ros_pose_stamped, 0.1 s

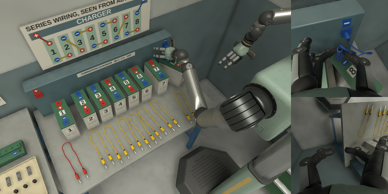R 427 -233 986, 1 32 -95, 0 95 32, 25, tips 0 -22 129, 23 100 131, 0 20 131, -23 96 135. L 731 37 971, 79 -18 -58, -29 -95 -12, 9, tips 0 15 144, 23 -77 145, 0 -12 147, -23 -77 146. Base. Camera -62 697 1918, 48 -31 -82, -52 -86 2
right_pose: {position: {x: 0.4267, y: -0.2334, z: 0.9865}, orientation: {x: 0.001, y: 0.987, z: 0.162, w: 0.004}}
right_gripper: {position: 0.0250}
right_thumb: {thumb_x: 0.0000, thumb_y: -0.0223, thumb_z: 0.1294}
right_index: {index_x: 0.0230, index_y: 0.1005, index_z: 0.1311}
right_middle: {middle_x: 0.0000, middle_y: 0.0204, middle_z: 0.1309}
right_ring: {ring_x: -0.0230, ring_y: 0.0955, ring_z: 0.1352}
left_pose: {position: {x: 0.7315, y: 0.0374, z: 0.9710}, orientation: {x: 0.875, y: -0.159, z: 0.457, w: 0.017}}
left_gripper: {position: 0.0087}
left_thumb: {thumb_x: 0.0000, thumb_y: 0.0148, thumb_z: 0.1443}
left_index: {index_x: 0.0230, index_y: -0.0774, index_z: 0.1455}
left_middle: {middle_x: 0.0000, middle_y: -0.0116, middle_z: 0.1466}
left_ring: {ring_x: -0.0230, ring_y: -0.0774, ring_z: 0.1457}
base: {forward: 0.0000, left: 0.0000, turn_left: 0.000}

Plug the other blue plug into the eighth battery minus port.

right_pose: {position: {x: 0.4266, y: -0.2335, z: 0.9866}, orientation: {x: 0.001, y: 0.987, z: 0.162, w: 0.004}}
right_gripper: {position: 0.0248}
right_thumb: {thumb_x: 0.0000, thumb_y: -0.0223, thumb_z: 0.1295}
right_index: {index_x: 0.0230, index_y: 0.1032, index_z: 0.1284}
right_middle: {middle_x: 0.0000, middle_y: 0.0203, middle_z: 0.1310}
right_ring: {ring_x: -0.0230, ring_y: 0.1003, ring_z: 0.1309}
left_pose: {position: {x: 0.7307, y: 0.0379, z: 0.9591}, orientation: {x: 0.873, y: -0.157, z: 0.462, w: 0.017}}
left_gripper: {position: 0.0000}
left_thumb: {thumb_x: 0.0000, thumb_y: -0.0062, thumb_z: 0.1340}
left_index: {index_x: 0.0230, index_y: -0.0773, index_z: 0.1456}
left_middle: {middle_x: 0.0000, middle_y: 0.0223, middle_z: 0.1266}
left_ring: {ring_x: -0.0230, ring_y: -0.0775, ring_z: 0.1456}
